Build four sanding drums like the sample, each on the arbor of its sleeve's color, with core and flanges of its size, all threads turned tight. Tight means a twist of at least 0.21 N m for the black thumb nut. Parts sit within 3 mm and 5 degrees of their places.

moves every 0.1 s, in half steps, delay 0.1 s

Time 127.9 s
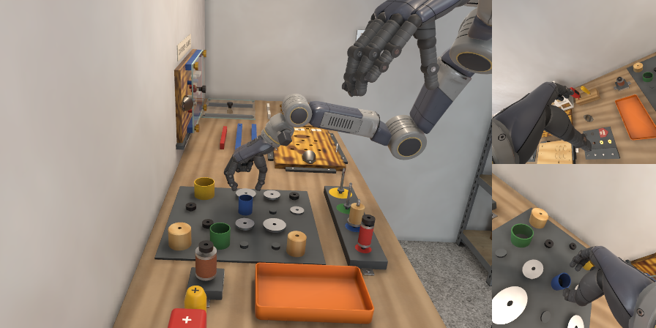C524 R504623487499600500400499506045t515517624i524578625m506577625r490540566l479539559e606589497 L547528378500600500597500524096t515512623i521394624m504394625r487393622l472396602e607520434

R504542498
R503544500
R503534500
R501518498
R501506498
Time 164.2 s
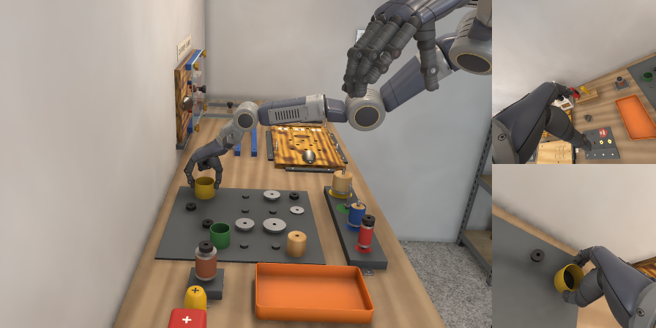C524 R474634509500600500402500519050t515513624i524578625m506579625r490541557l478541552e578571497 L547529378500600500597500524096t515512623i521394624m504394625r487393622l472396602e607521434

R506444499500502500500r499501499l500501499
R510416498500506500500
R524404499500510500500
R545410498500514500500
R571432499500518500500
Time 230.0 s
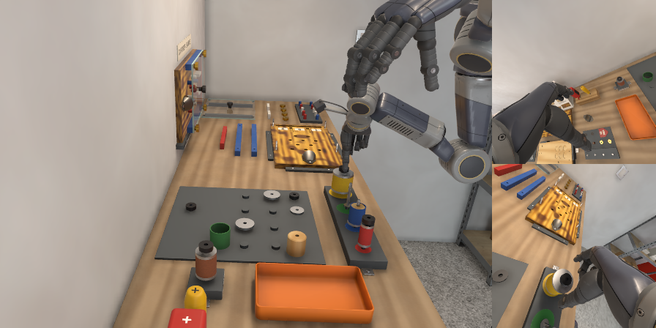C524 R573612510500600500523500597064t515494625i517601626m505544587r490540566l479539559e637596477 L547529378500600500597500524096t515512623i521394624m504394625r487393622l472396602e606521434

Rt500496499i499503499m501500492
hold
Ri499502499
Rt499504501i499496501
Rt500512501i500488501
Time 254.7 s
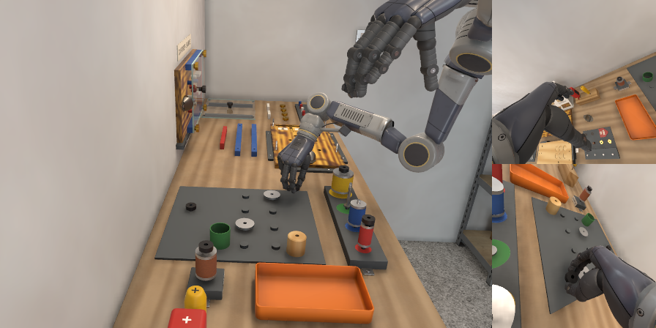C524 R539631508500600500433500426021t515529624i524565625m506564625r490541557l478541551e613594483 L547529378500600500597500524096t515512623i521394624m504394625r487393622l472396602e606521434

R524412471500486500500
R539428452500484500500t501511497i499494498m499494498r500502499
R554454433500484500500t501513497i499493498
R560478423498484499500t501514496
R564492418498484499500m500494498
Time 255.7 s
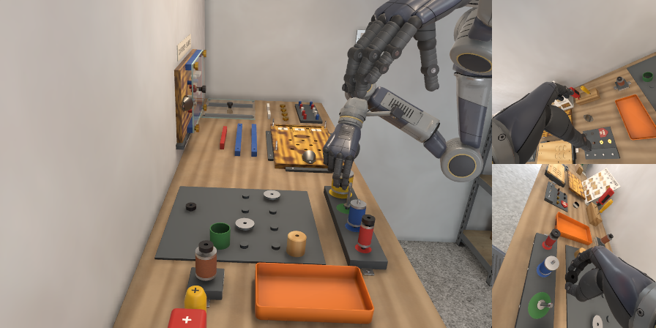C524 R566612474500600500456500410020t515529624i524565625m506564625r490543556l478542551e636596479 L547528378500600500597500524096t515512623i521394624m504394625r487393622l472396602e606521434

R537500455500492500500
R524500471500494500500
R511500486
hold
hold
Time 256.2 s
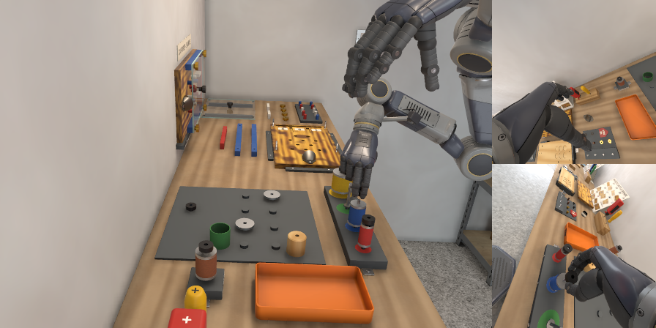C524 R572612465500600500462500408020t515529624i524565625m506564625r490543556l478542551e645595480 L547529378500600500597500524096t515512623i521394624m504394625r487393622l472396602e606521434

hold
R504506501
R506512502
R506514502
R503510500
R501508498t500513496
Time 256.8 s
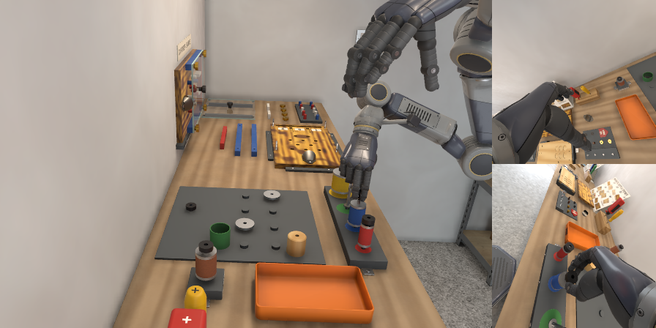C524 R573614466500600500462500408020t515529624i524565625m506564625r490543556l478542551e647595480 L547528378500600500597500524096t515512623i521394624m504394625r487393622l472396602e606521434

R501508498
R503508500
R503508500500506500500
R503506500500542500500
R506500499500582500500
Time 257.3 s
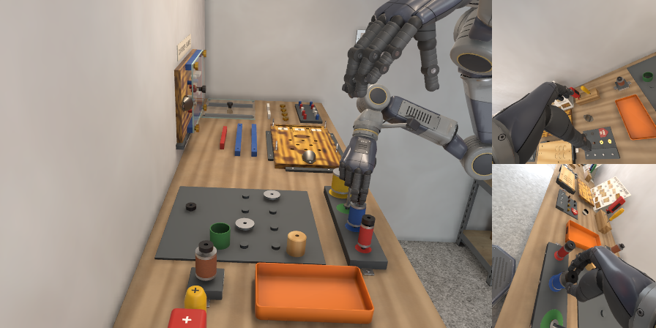C524 R572617466500600500460500408020t514529624i524565625m506564625r490543556l478542551e649594480 L547529378500600500597500524096t515512623i521394624m504394625r487393622l472396602e606521434

R506498499502600501500e602460493
R506500499502594501500
R503498500499560502500t503512497m500492497
hold
hold
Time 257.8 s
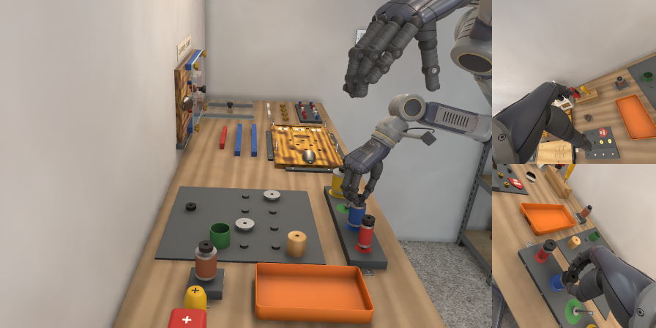C524 R573617466500600500409500458020t513530624i524565625m506565625r490543556l478542551e669586478 L548528378500600500597500524096t515512623i521394624m504394625r487393622l472396602e606521434

hold
hold
hold
R497498497t501506499i500496499m500496499
R491498495t500499500i500499500m500499500
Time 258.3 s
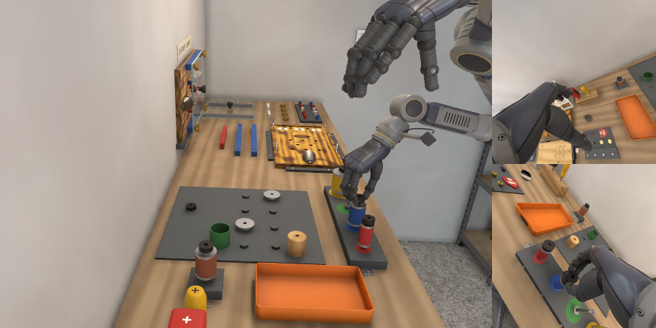C524 R572617466500600500409500460020t514529624i524565625m506564625r490543556l478542551e670586478 L547529378500600500597500524096t515512623i521394624m504394625r487393622l472396602e606521434

R489498494t500499500i500502500m500502500
R489500494t500500499i500505500m500505500
R492500494t500500499i500506500m500506500
R494500495t500497499i500508500m500509500r500499502l500499501
Rt501498499r500498505l500500503
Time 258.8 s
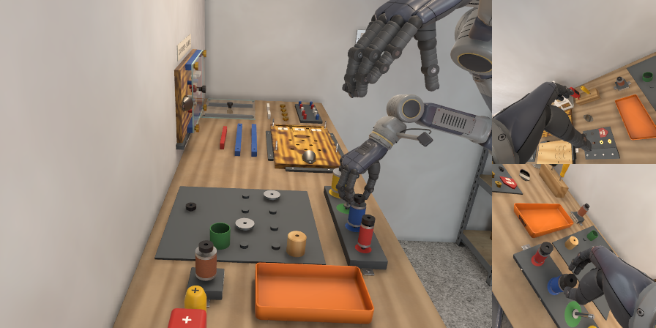C524 R570617465500600500409500460034t513520624i524569625m506568625r490543556l478542551e667587479 L547528378500600500597500524096t515512623i521394624m504394625r487393622l472396602e606521434

Rt502500500r500499504l500499503
R501498498r500497504l501498506
Rr500498504
R501498496t502503500l500500503
R498500480t502504500r500500502l500500502
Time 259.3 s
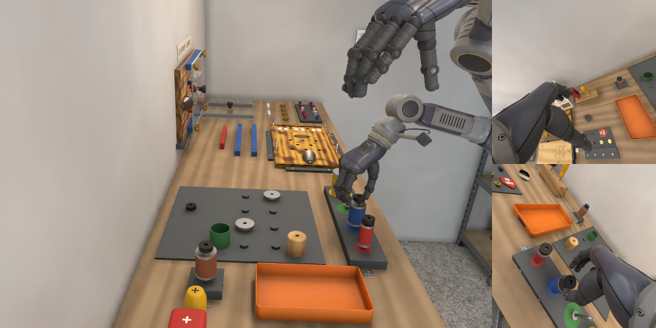C524 R570617465500600500409500460043t514516624i524574625m506574625r490540563l479539558e666588479 L547528378500600500597500524096t515512623i521394624m504394625r487393622l472396602e606521434

R494500464r500500502
R481500464t502507500
R466500475r500500502
R460498498t500510499
R464498519t498508499
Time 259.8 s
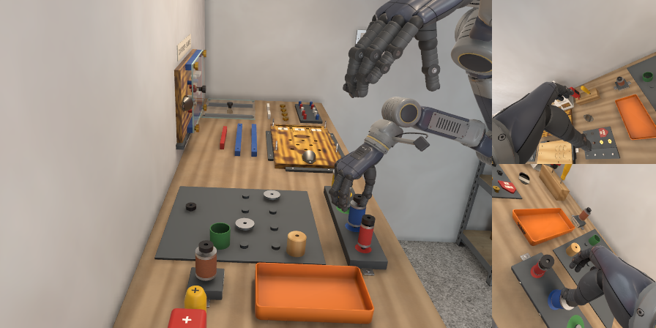C524 R565617458500600500409500459042t518517625i524574625m506574625r490540566l478539559e661590481 L548528378500600500597500524096t515512623i521394624m504394625r487393622l472396602e606521434

R481500536t496505499
R503500541t497501500
R525498533t498497500
R538498520t499494501
R541500497t500493501
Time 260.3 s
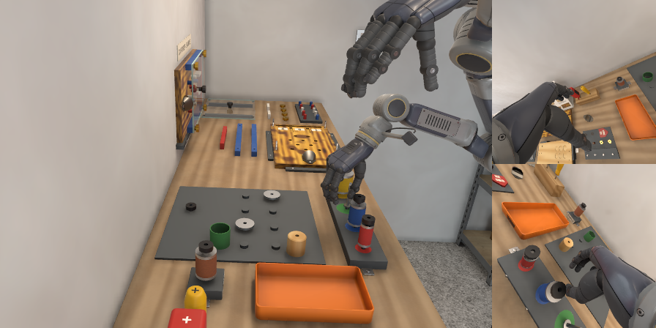C524 R564617467500600499409500460033t514526623i524574625m506574625r490540566l478539559e658591479 L547529378500600500597500524096t515512623i521394624m504394625r487393622l472396602e606521434

R539500478t501492501
R524500461t504493501
R504500454t507497500
R483500460t508502500
R465498474t506506500
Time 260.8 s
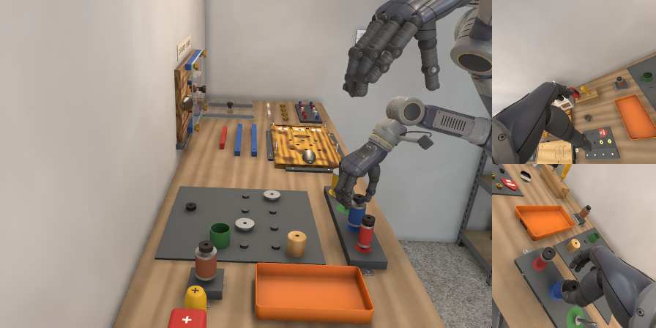C524 R569617460500600500409500459048t514511625i524574625m506574625r490540566l478539559e666588480 L548528378500600500597500524096t515512623i521394624m504394625r487393622l472396602e606521434

R458498497t502508500
R465498518t498508500
R482498534t495507499
R501500542t493503499
R521502538t492498500
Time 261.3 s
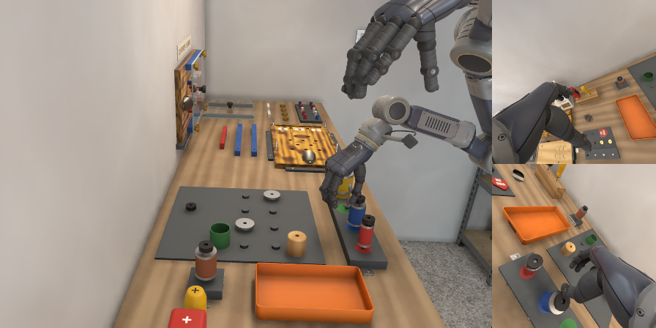C524 R561617462500600499409500460034t521525624i524574625m506574625r490540566l478539559e656592480 L547529378500600500597500524096t515512623i521394624m504394625r487393622l472396602e606521434

R538502523t493494501
R544502500t496491501
R539500480t499490501
R525500463t503491501
R507500454t506495501
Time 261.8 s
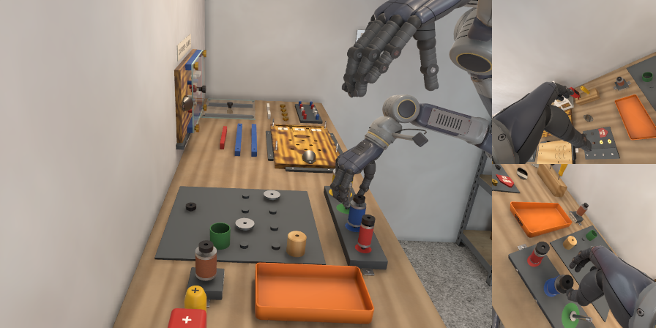C524 R569617465500600500408500460041t508518624i524574625m506574625r490540566l478539559e665588478 L548528379500600500597500524096t515512623i521394624m504394625r487393622l472396602e606521434

R483500460t508500501
R465498474t508505501
R460498496t505510500
R463500516t500512500
R479500535t495511499
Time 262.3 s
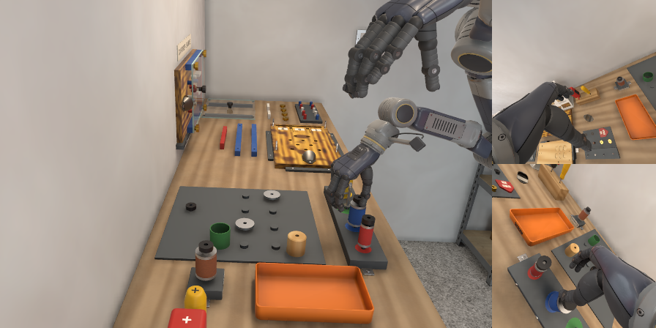C524 R563618459500600499409500459045t523514625i524574625m506574625r490540566l478539559e659591480 L547529378500600500597500524096t515512623i521394624m504394625r487393622l472396602e606521434

R500500544502500501500t492506499
R522500539t491500500
R538502526t493495500e537484484
R543502501t495492501
R539500478t499490501
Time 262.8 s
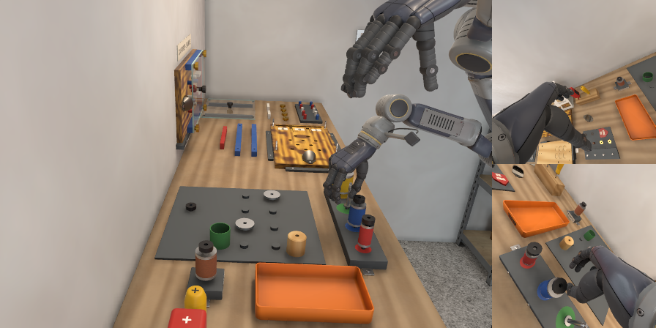C524 R565618467500600500408500460033t512526623i524574625m506574625r490540566l478539559e661590477 L547528379500600500597500524096t515512623i521394624m504394625r487393622l472396602e606521434

R524500461t502492501
R505500453t506495501
R483500460t508500501
R466498475t509506501
R460498496t505511500
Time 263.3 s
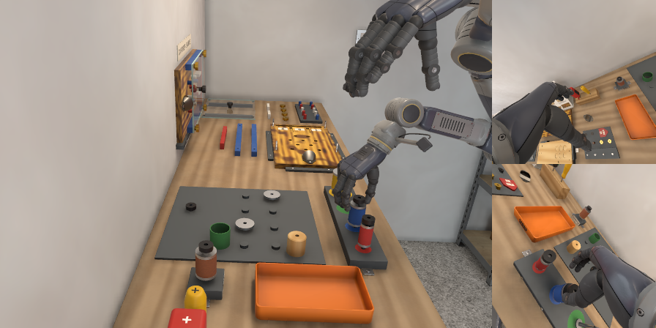C524 R567618459500600500409500460051t515508625i524574625m506574625r490540566l478539559e664589478 L548528378500600500597500524096t515512623i521394624m504394625r487393622l472396602e606521434

R463498516t501513500
R478500536t496512499
R497500544t492506499
R521502538t491501499
R538502523t493496500
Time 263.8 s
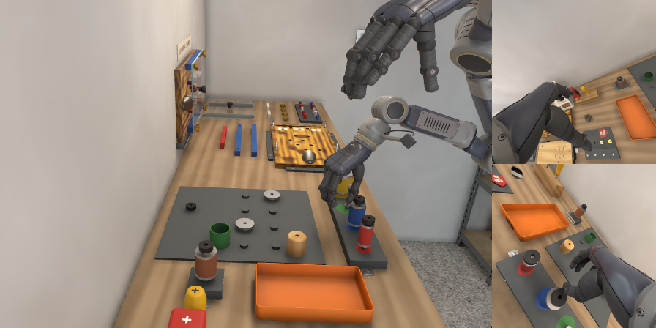C524 R561618465500600500408500460032t518528623i524574625m506574625r490540566l478539559e657592478 L547529378500600500597500524096t515512623i521394624m504394625r487393622l472396602e606521434

R544500500t496492501
R541500482t499490502
R526500480t502490502
Rt506493501
Rt507497501
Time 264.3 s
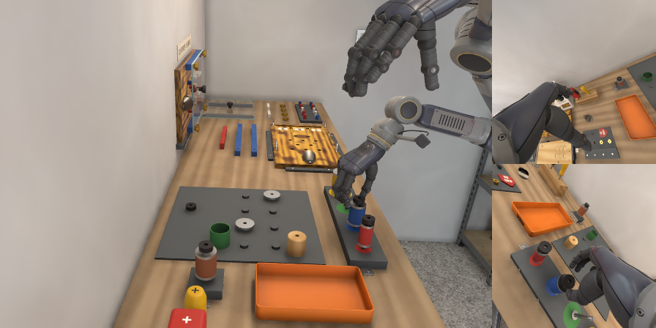C524 R570618465500600500409500460042t509517624i524574625m506574625r490540566l478539559e666588477 L548528379500600500597500524096t515512623i521394624m504394625r487393622l472396602e606521434

Rt506500500
hold
Rt503503500
R503500490
R500500472t501504500
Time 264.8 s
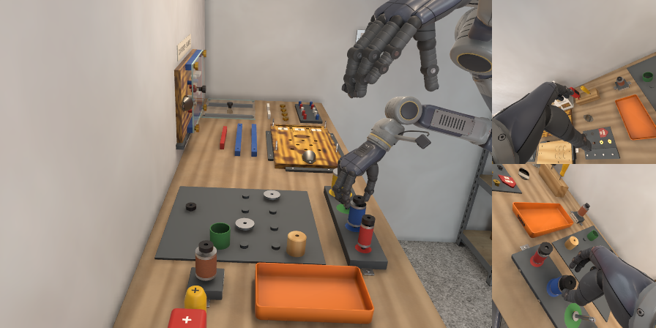C524 R569618464500600500408500460044t516515625i524574625m506574625r490540566l478539559e666587477 L547528378500600500597500524096t515512623i521394624m504394625r487393622l472396602e606521434

R489498463t501505499
R473498470t501507499
R463498488t500508499
R461498510t498508499
R472500528t496507499
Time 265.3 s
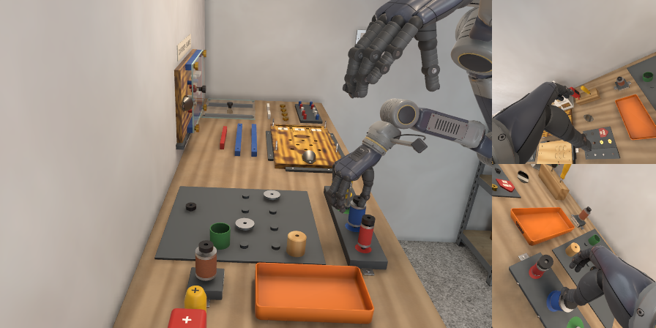C524 R564618458500600500409500460041t520518624i524574625m506574625r490540566l478539559e661590479 L547529378500600500597500524096t515512623i521394624m504394625r487393622l472396602e606521434

R490500541t494503500
R513500541500492500500t495500500
R531498538500476500500t497497501
R544498518500464500500t499496500
R556496492500462500500t501496500
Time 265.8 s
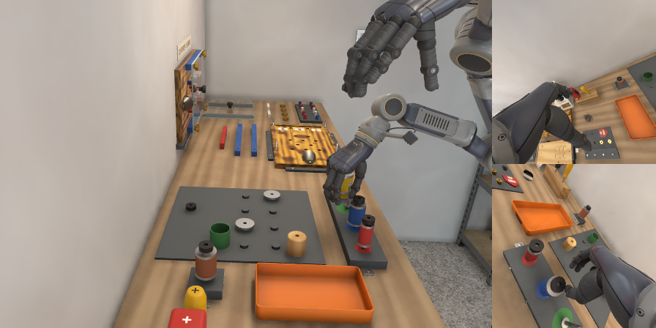C524 R565618468500600500414500449036t514523624i524574625m506574625r490540566l478539559e658591477 L548528378500600500597500524096t515512623i521394624m504394625r487393622l472396602e606521434

R548496482500456500500t501497500
R524498489500448500500
R507500498500444500500
R500500500500442500500
R500500500500456500500
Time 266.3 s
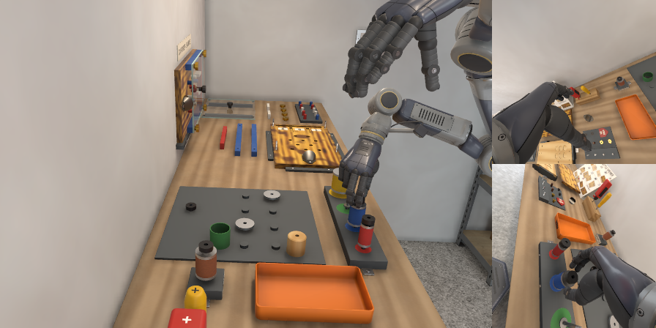C524 R573618466500600500446500416040t514520624i524574625m506574625r490540566l478539559e656592477 L547528378500600500597500524096t515512623i521394624m504394625r487393622l472396602e606521434

R503498500500480500500
R504498498
hold
hold
Rt501508500i500492500m500492500
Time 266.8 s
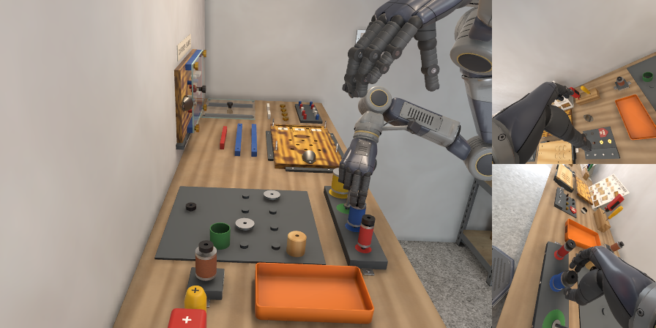C524 R573618466500600500459500409040t514520624i524574625m506574625r490540566l478539559e650594478 L548528378500600500597500524096t515512623i521394624m504394625r487393622l472396602e607521434

R500498500t501511500i500489500m500488500
Rt500511500i500489500m500488500
Rt500509500i500496500m500498500
Rt500503499i499498499m500498498r500501499
Rt501513495i498493497m500494496r500500497l501500498
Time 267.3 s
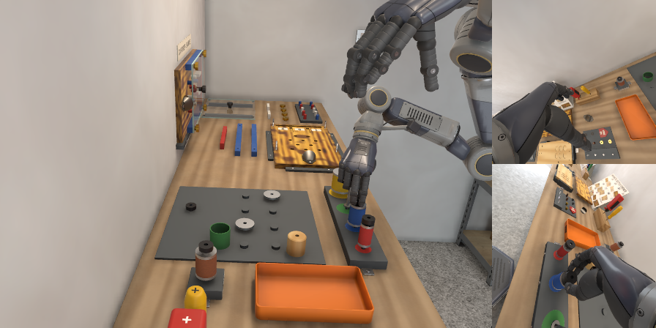C524 R572617466500600500459500409022t515529625i524566626m506566626r490540566l478539559e649594478 L547529378500600500597500524096t515512623i521394624m504394625r487393622l472396602e606521434

Rt502522491i498488496m499488495
Ri498487496r500500497l501501497
Rt503522492i498485496m500487495r500500497
Rt503522492r500500497l500500498
Rr500500497l500500498
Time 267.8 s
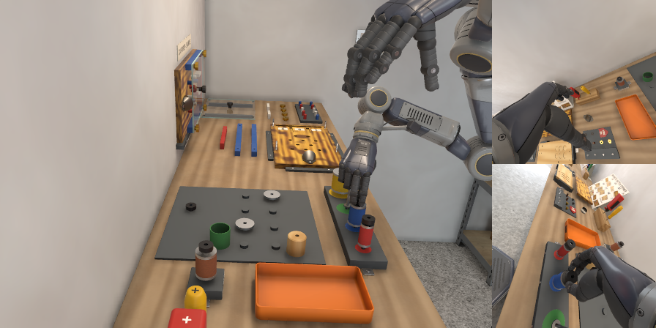C524 R572618466500600500459500409019t515531623i524565625m506565625r490540562l479540556e650594478 L547529378500600500597500524096t515512623i521394624m504394625r487393622l472396602e606521434

Rr500500497l500500498
hold
R503500500r500501498l500501498
R504500498500520500500
R504500498501560498500e562480484
R504500498501588498500m499488496r500501499l500501498
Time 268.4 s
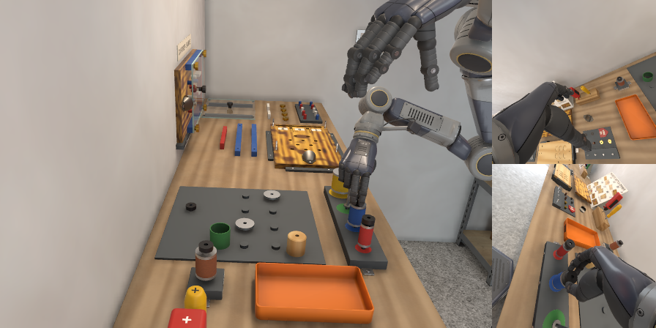C524 R572618466500600500453499412019t515530624i524565625m506564625r490541558l478541552e651593478 L547529378500600500597500524096t515512623i521394624m504394625r487393622l472396602e606521434

R504500498502596501500
R504500498502594501500
R503500500500586500500r499501499
R503500500500580500500
R503502500500578500500e521484484
